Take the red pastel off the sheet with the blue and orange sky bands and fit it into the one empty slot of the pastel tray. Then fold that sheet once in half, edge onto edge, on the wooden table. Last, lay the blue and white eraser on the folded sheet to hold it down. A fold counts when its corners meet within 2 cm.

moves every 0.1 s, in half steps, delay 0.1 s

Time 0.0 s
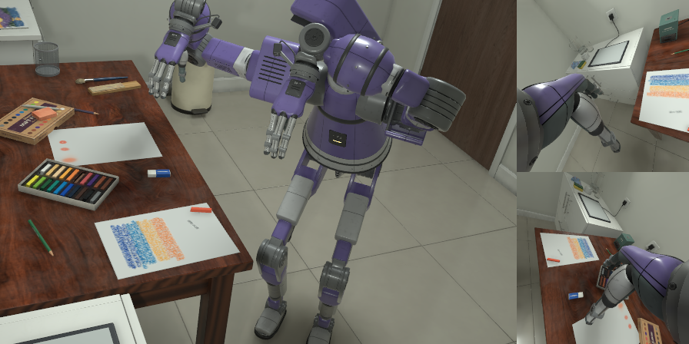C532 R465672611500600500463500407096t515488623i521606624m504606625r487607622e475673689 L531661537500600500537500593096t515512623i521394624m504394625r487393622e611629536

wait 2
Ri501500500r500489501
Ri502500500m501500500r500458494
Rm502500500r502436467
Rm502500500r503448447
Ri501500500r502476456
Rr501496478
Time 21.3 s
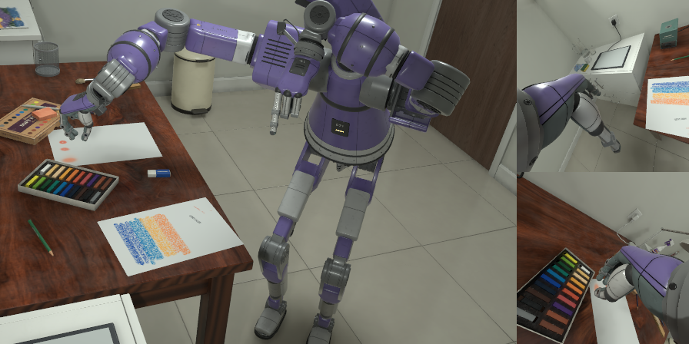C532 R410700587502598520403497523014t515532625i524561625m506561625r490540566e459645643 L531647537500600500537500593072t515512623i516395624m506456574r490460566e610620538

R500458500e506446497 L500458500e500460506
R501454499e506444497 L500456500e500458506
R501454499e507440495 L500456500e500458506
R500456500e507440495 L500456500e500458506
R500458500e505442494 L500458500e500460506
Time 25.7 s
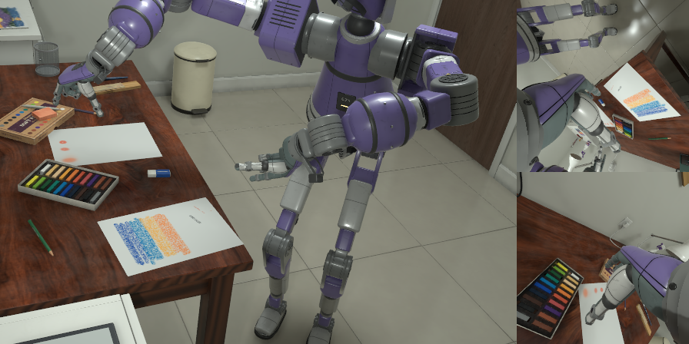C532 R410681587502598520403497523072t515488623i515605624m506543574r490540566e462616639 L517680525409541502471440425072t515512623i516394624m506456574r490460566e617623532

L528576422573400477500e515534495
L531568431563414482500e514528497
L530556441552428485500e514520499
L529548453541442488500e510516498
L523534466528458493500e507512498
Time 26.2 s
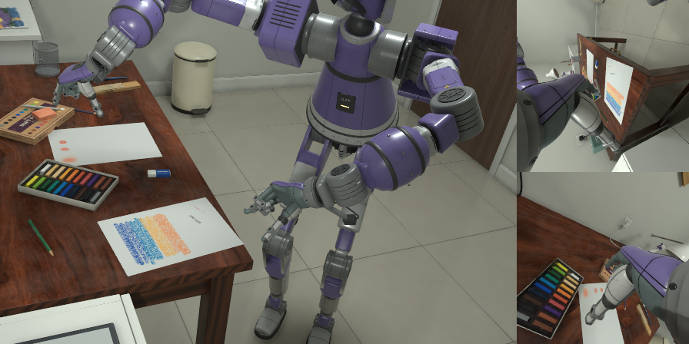C532 R410681587502598520403497523072t515488623i515605624m506543574r490540566e462616640 L525698506432565467536491407072t515512623i516394624m506456574r490460566e621630531

L515522481517474496500
hold
L501500499501498499500
hold
hold
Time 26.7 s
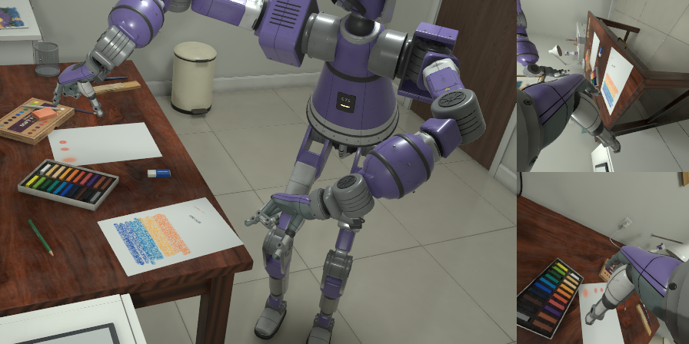C532 R410681587502598520403497523072t515488623i515605624m506543574r490540566e462616640 L528702502439571464551500414072t515512623i516394624m506456574r490460566e622632531

hold
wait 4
R500500503
R496502513501498499500
R491506527503496500500
R486512542504492498500
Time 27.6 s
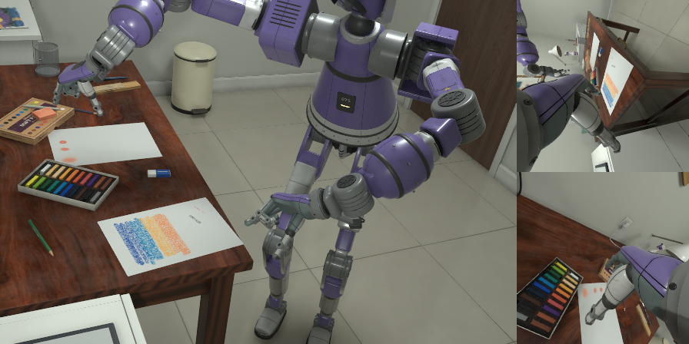C532 R410681587502598520403498523072t515488623i515605624m506543574r490540566e462616640 L527702502439571464550500414072t515512623i516394624m506456574r490460566e622632531

R487520553504488498500
R490528561504482498500
R497540562504478496500
R508554556504474493500
R522566542503468494500
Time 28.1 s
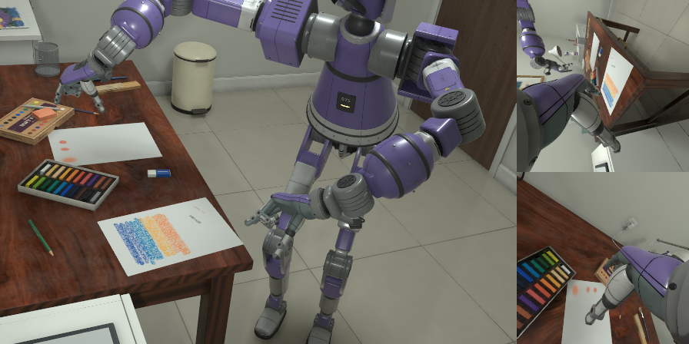C532 R407689603502597524400500508072t515488623i515605624m506543574r490540566e461624655 L527702502439571464550500414072t515512623i516394624m506456574r490460566e622632531

R538576521500462494500
R554580495495458493500e522596556
R569578466491454495500e526614540
R588570431487448496500e532628521
R599554409483446501500e537626501
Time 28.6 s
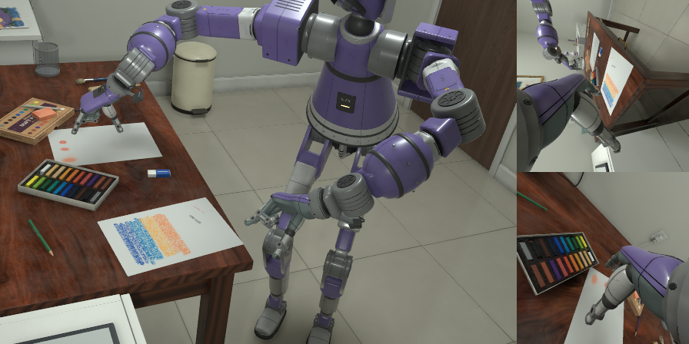C532 R418706603499598522403504476072t515488623i515605624m506543574r490540566e465647671 L527702502439571464550500414072t515512623i516394624m506456574r490460566e622632531

R607532386479446505500e540622483
R619514370473446508500e544618464
R626494363469448510500e545606451
R632480368465454509500e544586446
R642470372462458506500e546576444
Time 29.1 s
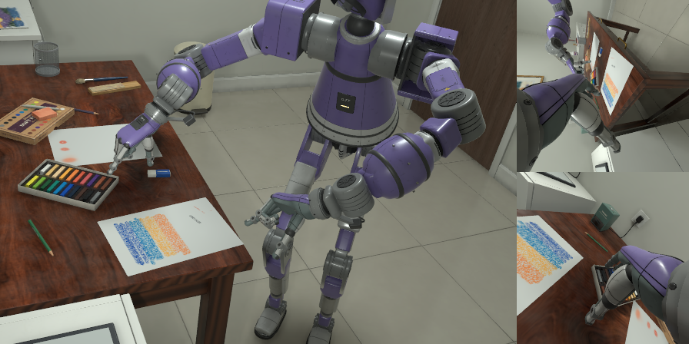C532 R445713574488599500425491435072t515488623i515605624m506543574r490540566e475677665 L527702502439571464551500414072t515512623i516394624m506456574r490460566e622632531

R638464388462464503500
R629464407465468500500
R607466430470474497500
R577472454479482497500
R540484477489490498500
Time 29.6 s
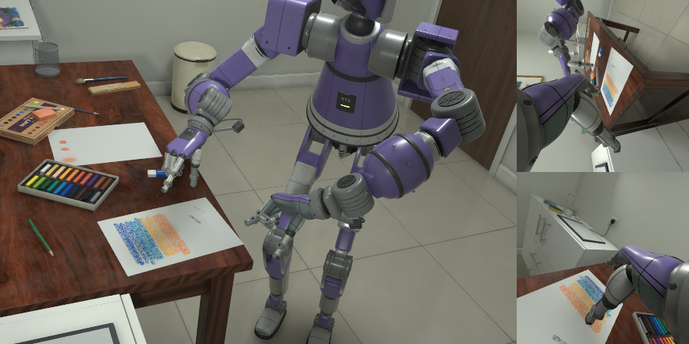C532 R481703544491593464449465421072t515488623i515605624m506543574r490540566e485692652 L527702502439571464551500414072t515512623i516394624m506456574r490460566e622632531

R515496492
hold
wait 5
R499500501
hold
hold
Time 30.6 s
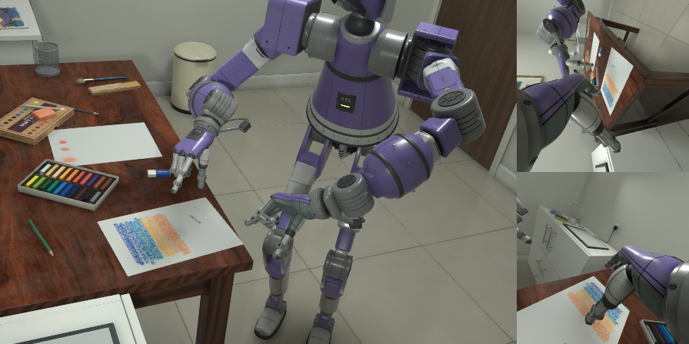C532 R484702542492592461451463421072t515488623i515605624m506543574r490540566e487694650 L527702502439571464550500414072t515512623i516394624m506456574r490460566e622632531

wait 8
R500518500t500507502i500494502 L500512500
R500538500t500512502i500487502e508506512 L500524500
R500556500t500516501i500484501e514510518 L500530500
R499560499t500512500i500488500e519514518 L499526501
R500566500t500509499i500491499e523516516 L500516500
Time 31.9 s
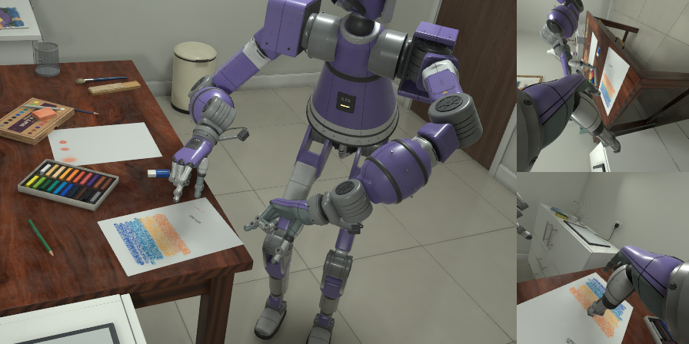C532 R484710543492592462451463421051t515501625i515590626m506543574r490540566e488695652 L527706502439571464550500414072t515512623i516394624m506456574r490460566e621635531

R500562500t500510500i500489500e523516513 L500506500
R500554500t500514500i500488500e520514510
R501548501t500512500i500488500e517512508
R501544501t500510500i500488500
R500538500t500508500i500495500
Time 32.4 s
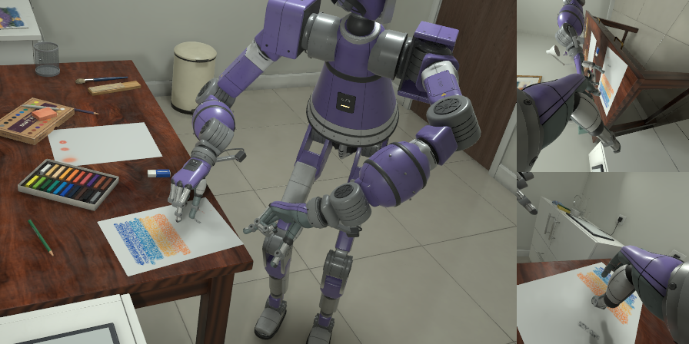C532 R484724543492592461452463421026t515518624i515574625m506543574r490540566e494698655 L527708502439571464550500414072t515512623i516394624m506456574r490460566e621636531

R500530500t500507500i500495500
R500520500t500502499i500495499r500500499
R500514500t501512497i502483496m500500498r500500497
R501510501t500499500i499500500m500501500r500499500
R513506507t501509499i501494499m500500499r500500499
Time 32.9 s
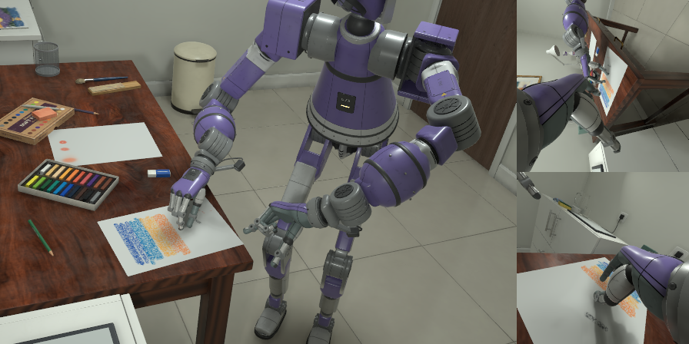C532 R484731543492592461451463421008t515529623i516560624m506543573r490540565e496700656 L527708502439571464550500414072t515512623i516394624m506456574r490460566e621636531

R526502516t499496502i498508502m500500501r500500502
R538500521m500500501
R542500525r500500501
R542502525i500502500
R544502526t500497500
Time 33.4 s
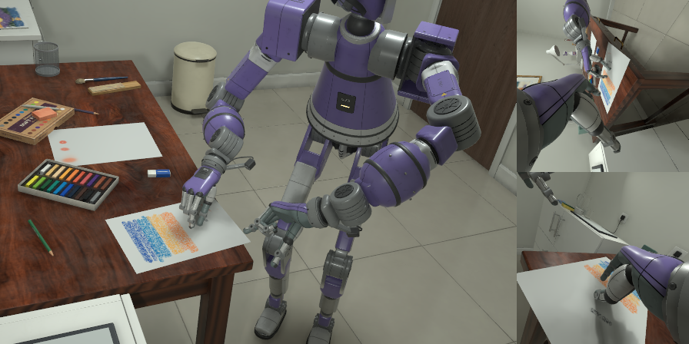C532 R491731546492592461451463421012t515528624i515567625m506544574r490540566e501702660 L527708502439571464550500414072t515512623i516394624m506456574r490460566e621636531

R544502526t500496500
R545502525
R543502524
R541500524t501493500i500504500e525502523
R529492521499500499500t501491500e514498521
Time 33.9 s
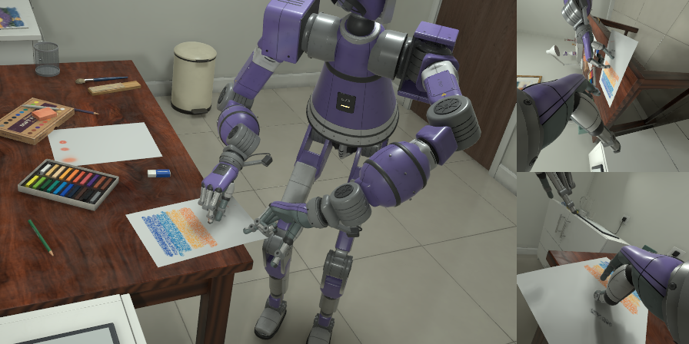C532 R503731554492592461451463421013t515527624i515567625m506544574r490540566e509704666 L527708502439571464550500414072t515512623i516394624m506456574r490460566e621636531

R519482520494500497500e508494524
R521480533484500491500t500497500e519488550
R529482554475500486500t500502500
R534486566471502481500
R536486568468502482500
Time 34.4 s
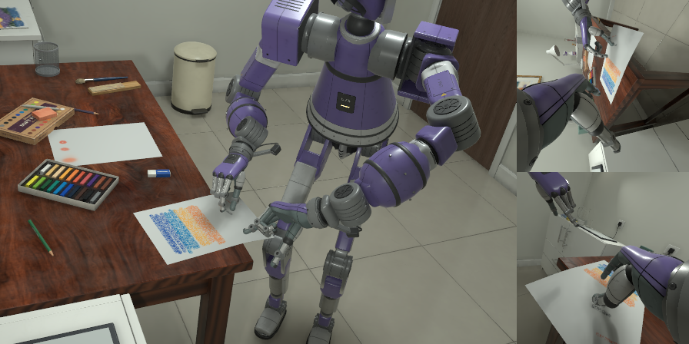C532 R509727561498588452449458425023t515520624i516571625m506544574r490540566e514701678 L527708502439571464550500414072t515512623i516394624m506456574r490460566e621636531

R532492562467502480500
R528498555468502482500
R522506550468502482500
R519510544468502482500
R515514543468502479500
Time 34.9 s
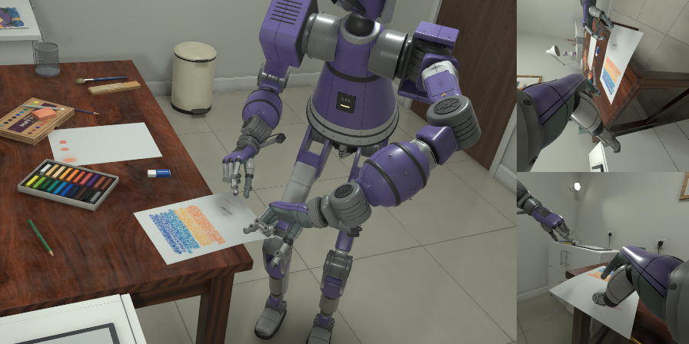C532 R517725575510571430440448439021t516522624i516571625m506544574r490540566e537693697 L527708502439571464550500414072t515512623i516394624m506456574r490460566e621636531

R513514539469500480500
R513516539468500482500
R513516536468502482500
R513516536468502482500
R513512531474502484500
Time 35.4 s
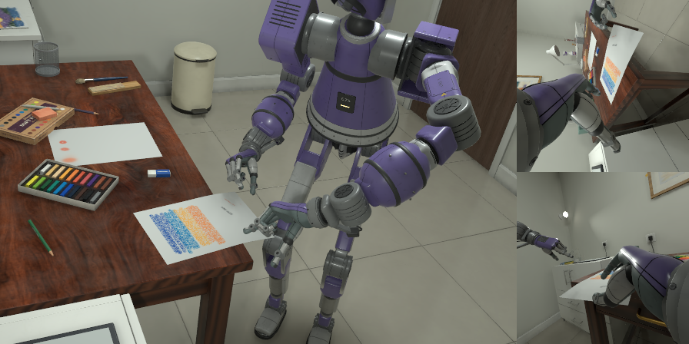C532 R521728586519544412429445457021t516522624i516571625m506544574r490540566e556689697 L527708502439571464550500414072t515512623i516394624m506456574r490460566e621636531

R507506520484500491500
hold
hold
hold
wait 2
R501500499
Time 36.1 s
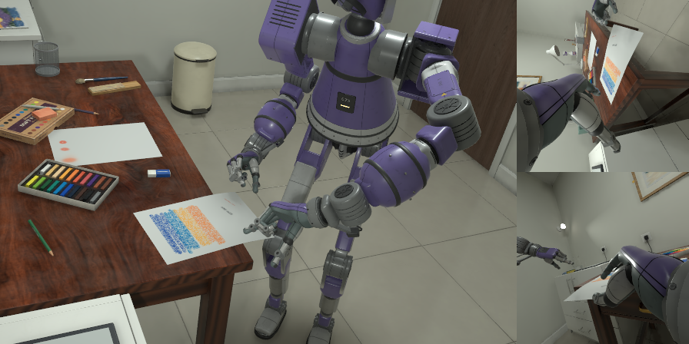C532 R523728589521534408426445462021t516522624i516571625m506544574r490540566e559689696 L527708502439571464550500414072t515512623i516394624m506456574r490460566e621636531

hold
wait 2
R497518500490494505500e480518490
R494534500481490509500e454534479
R487544499475486512500e434544469
R483542495477486514500e429542465
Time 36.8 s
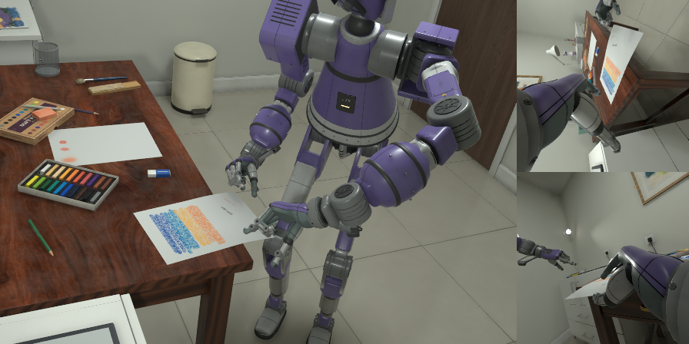C532 R522732589524527407430438464021t516522624i516571625m506544574r490540566e555692694 L527708502439571464550500414072t515512623i516394624m506456574r490460566e621636531

R474528490483490509500e434532472
R471514484e443518486
R470502483e453506495
R474500484e457502496
R484500491
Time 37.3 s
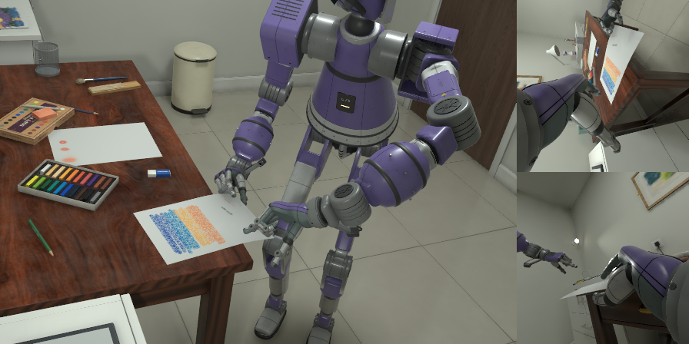C532 R516737586528519406435431467021t516522624i516571625m506544574r490540566e540699688 L527708502439571464551500414072t515512623i516394624m506456574r490460566e621636531

hold
hold
Rt499502500i499499500
R499500499t499504500i499496500
hold
Rt500503500i500496500
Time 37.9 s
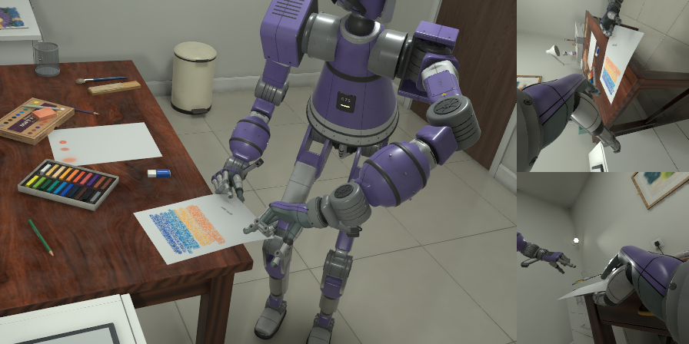C532 R514737585528519406435432466019t515523624i515570625m506544574r490540566e537699688 L527708502439571464550500414072t515512623i516394624m506456574r490460566e621636531

Rt500503500i500495500
Rt500503500
Rt500503500i500495500
Rt500503500i501495500
Rt500503500i501495500
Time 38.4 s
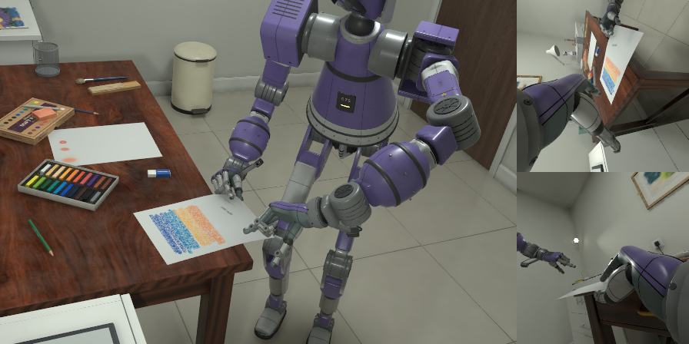C532 R514737585528519406435432466011t515527624i515564625m506544574r490540566e537699688 L527708502439571464550500414072t515512623i516394624m506456574r490460566e621636531

Rt500503500i501495500
Rt500504500i500495500
Ri500495500
Rt500504500i500495500
Rt500504500i501495500
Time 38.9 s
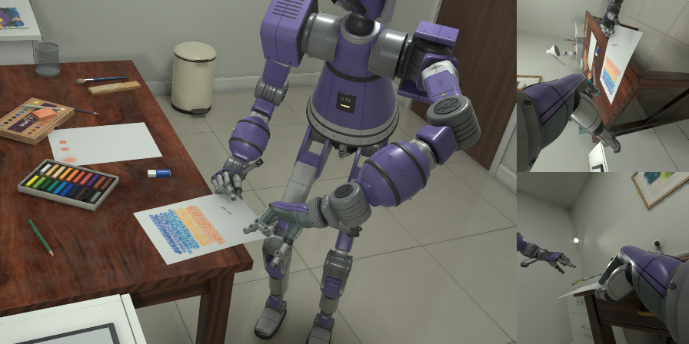C532 R514737585528519406435432466003t515532624i516556626m506544574r490540566e537699688 L527708502439571464550500414072t515512623i516394624m506456574r490460566e621636531

Rt500504500i501495499
Rt500504500i501494498
Rt500505500
Rt500505500i500497499
Rt500506500
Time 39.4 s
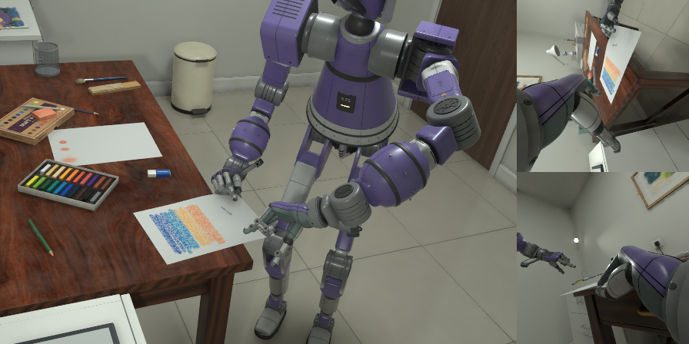C532 R514737585528519406435432466000t515536625i517551625m506544574r490540566e537699688 L527708502439571464550500414072t515512623i516394624m506456574r490460566e621636531

Rt500507499
Rt500508499
Rt501505499
Rt501510497i501493498
Rt503523490i504479491m500500497r500500497
